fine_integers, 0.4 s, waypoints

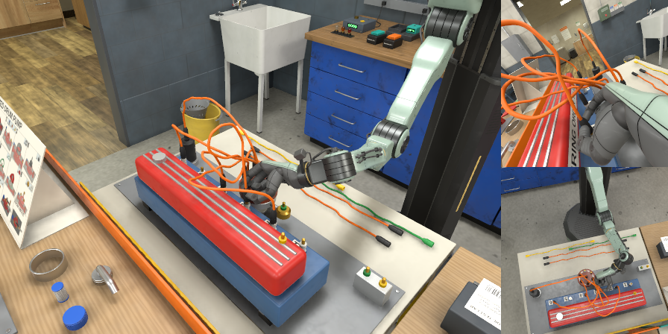R 812 273 973, 84 14 -53, 10 -99 -10, 2, tips 20 40 129, 25 69 133, 8 54 76, -14 52 67. Base. Camera 982 1008 1618, -20 -78 -59, -97 25 -1
81221,27253,97267,-26339,-580,-14485,246,2027,4034,12873,2471,6946,13261,825,5435,7594,-1362,5206,6716,0,0,0

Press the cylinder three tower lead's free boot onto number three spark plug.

81310,27383,96757,-26483,-308,-14574,0,2648,7277,10852,3111,3862,10777,827,5433,7604,-1363,5194,6685,-1,0,4
